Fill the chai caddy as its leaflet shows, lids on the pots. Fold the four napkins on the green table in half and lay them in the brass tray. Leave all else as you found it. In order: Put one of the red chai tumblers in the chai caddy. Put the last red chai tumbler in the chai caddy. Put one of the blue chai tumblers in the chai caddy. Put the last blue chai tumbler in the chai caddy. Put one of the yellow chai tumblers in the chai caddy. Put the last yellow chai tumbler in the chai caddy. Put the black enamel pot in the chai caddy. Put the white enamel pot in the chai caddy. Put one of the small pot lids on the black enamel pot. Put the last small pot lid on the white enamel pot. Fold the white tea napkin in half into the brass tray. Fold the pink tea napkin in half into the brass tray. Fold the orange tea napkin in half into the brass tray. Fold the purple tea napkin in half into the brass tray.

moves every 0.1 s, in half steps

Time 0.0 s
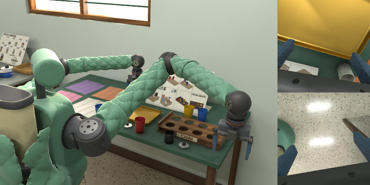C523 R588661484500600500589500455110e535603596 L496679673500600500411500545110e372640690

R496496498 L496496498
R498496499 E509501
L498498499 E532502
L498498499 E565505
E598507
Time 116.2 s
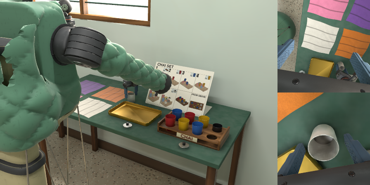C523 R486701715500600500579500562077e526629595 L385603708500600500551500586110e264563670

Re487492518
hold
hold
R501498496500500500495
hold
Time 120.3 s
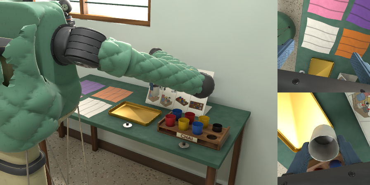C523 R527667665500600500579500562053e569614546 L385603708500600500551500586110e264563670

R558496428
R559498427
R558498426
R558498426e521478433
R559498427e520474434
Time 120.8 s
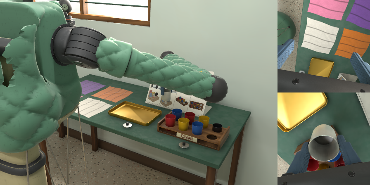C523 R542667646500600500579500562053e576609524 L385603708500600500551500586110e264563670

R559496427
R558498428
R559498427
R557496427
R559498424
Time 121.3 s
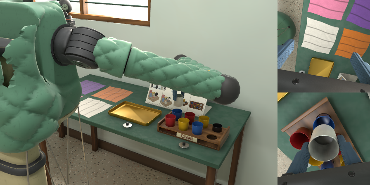C523 R558667627500600500579500562053e580601503 L385603708500600500551500586110e264563670

R557498427
R557498427
R558496428
R558496428
R555496429
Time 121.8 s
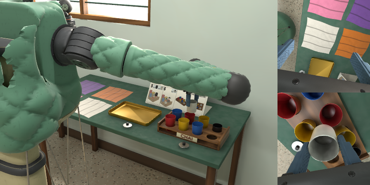C523 R574667608500600500578500562053e581592483 L385603708500600500551500586110e264563670

R555496429
R557496427
R555496429
R558496426500502500500
R554504430
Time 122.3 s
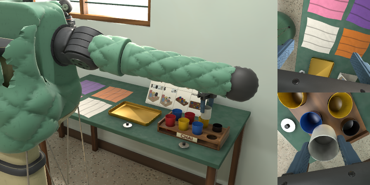C523 R590668589500600500579500562053e579581467 L385603708500600500551500586110e264563670

R546526442500500500500
R531552458
R515570478
R504574493e504530525
R497558500e505526530
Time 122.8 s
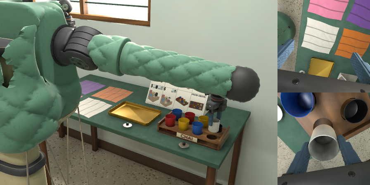C523 R598682580499600500579501562053e578581464 L385603708500600500551500586110e265563670

R496538499e504522523
R494516497
hold
hold
hold
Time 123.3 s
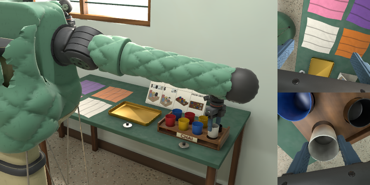C523 R597688580500600500579500562053e579582465 L385603708500600500551500586110e264563670

hold
hold
R497496500
R496494502
R496494502
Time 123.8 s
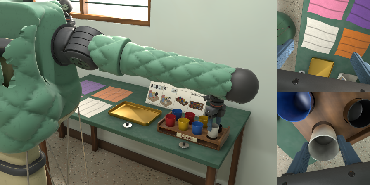C523 R597688580500600500579500562053e579582465 L385603708500600500551500586110e264563670

hold
hold
R497498500
R496502499
R496506499
R496510499
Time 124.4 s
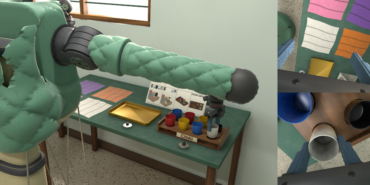C523 R597689581500600500579501562053e579583466 L385603708500600500551500586110e264563670

R496510499
R499510499
R499508499
R499504499
hold
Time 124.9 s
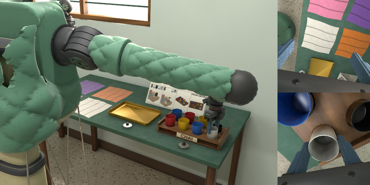C523 R597692581500600500579500562053e579584467 L385603708500600500551500586110e264563670

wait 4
R497496497
hold
hold
hold
R497498500
R497502500
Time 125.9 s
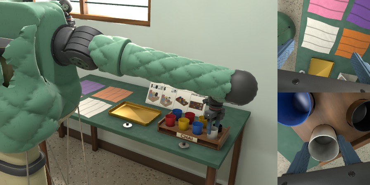C523 R597693580500600500579500562053e579584466 L385603708500600500551500586110e264563670

R497510500
R499514499501500499500
R499516499
R497514500
R496510502
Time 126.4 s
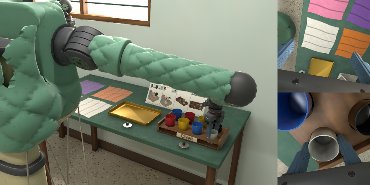C523 R597698581500600500579500562053e579586468 L385603708500600500551500586110e264563670

R497506500
hold
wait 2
R499496499500500500520
hold
hold
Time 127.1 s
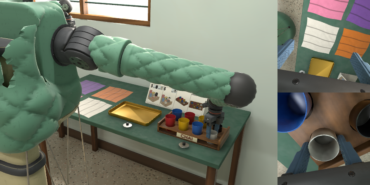C523 R597699581500600500579500562065e579587468 L385603708500600500551500586110e264563670

hold
hold
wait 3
R497480497
R497462497
R497440500
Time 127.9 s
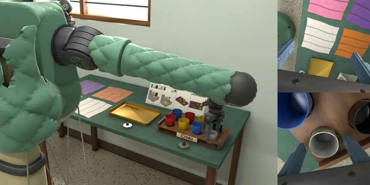C523 R597695580500600500579500562073e579585467 L385603708500600500551500586110e265563670

R493426499500500500495
R480420495
R459426492
R436450487500500500495
R420476483
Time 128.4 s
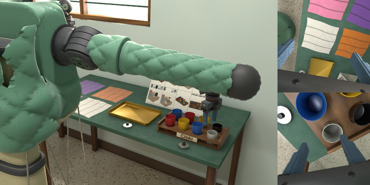C523 R589678579500600500579499562063e578577461 L385603708500600500551500586110e264563670

R412492481500500500495
R410500479
R414514481499498501495
R420530483
R434546488500500500495
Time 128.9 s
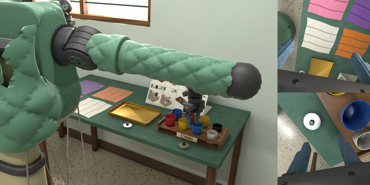C523 R566681574500600500578500562053e577576458 L385603708500600500551500586110e265563670

R450554492
R469548496500500500495
R480536498
R491518497
hold
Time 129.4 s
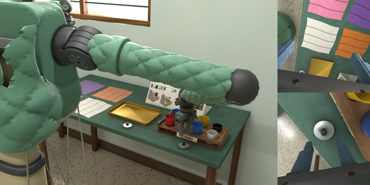C523 R559692573501600500578500562043e577582461 L385603708500600500551500586110e265563670

hold
hold
R497506500500500500497
R497516500
R499530499
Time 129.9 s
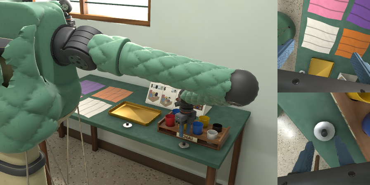C523 R559694573500600500578500562040e577583461 L385603708500600500551500586110e265563670

R500540500
R497544500501500501500e502528524
R497542500e502526524
R499534499
R499522499
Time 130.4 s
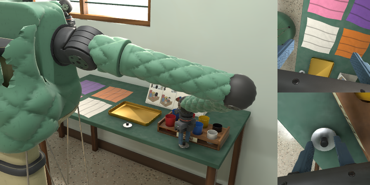C523 R559706573499600500579500562040e577588464 L385603708500600500551500586110e265563670

R499510499
hold
hold
hold
R497496500500500500495
hold
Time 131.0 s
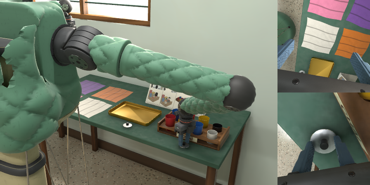C523 R559707573500600500579500562038e577589465 L385603708500600500551500586110e265563670

hold
R499496499500500500495
hold
R499498499500500500495
hold
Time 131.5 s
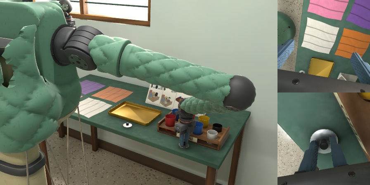C523 R559707573499600500579500562025e577589465 L385603708500600500551500586110e265563670

R499498499500500500495
R499496499
R499496499500500500495
hold
R497498500501500499495
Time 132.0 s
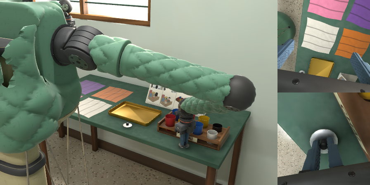C523 R559707573499600500579501562015e577589465 L385603708500600500551500586110e265563670

hold
R499496499500500500495
hold
hold
hold
R497482500
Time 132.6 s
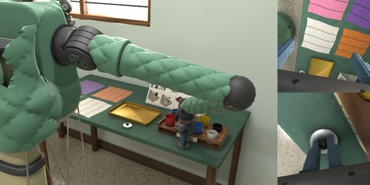C523 R559707573499600500579500562015e577589465 L385603708500600500551500586110e265563670

R496464499
R499442499
R500428497
R497416497
R497412500
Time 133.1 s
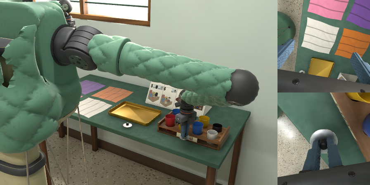C523 R559692573500600500578500562015e577581461 L385603708500600500551500586110e265563670

R503412503
R514418508
R539442520
R561466532
R575484537
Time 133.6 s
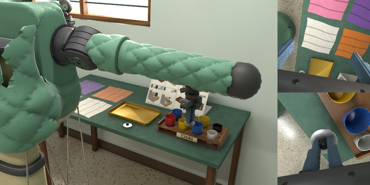C523 R567675577499600500578500562015e577576459 L385603708500600500551500586110e265563670

R576496538
R576498538
R574496538500500497500
R574494538
R576494538e510528551
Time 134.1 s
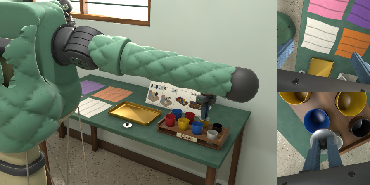C523 R588675588499600500579501562015e579583467 L385603708500600500551500586110e265563670

R574496538
R574498538
R566512534
R555524529
R532530516
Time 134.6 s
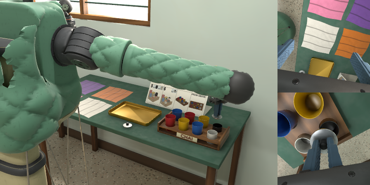C523 R606678598499600500578501562015e581589478 L385603708500600500551500586110e264563670

R510528504
R499516499
hold
hold
hold
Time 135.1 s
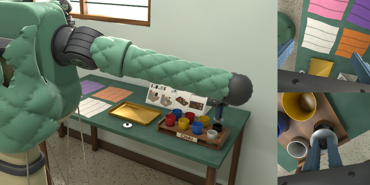C523 R608682599500600500579500562015e581591480 L385603708500600500551500586110e264563670

R500500500
R500504500
R497506500
R497508500
R499512499
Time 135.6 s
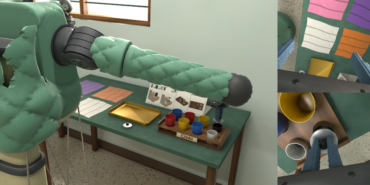C523 R608684599500600500579500562015e581592480 L385603708500600500551500586110e264563670

R499512499
R496512499
R496512499
R499514499
R499512499
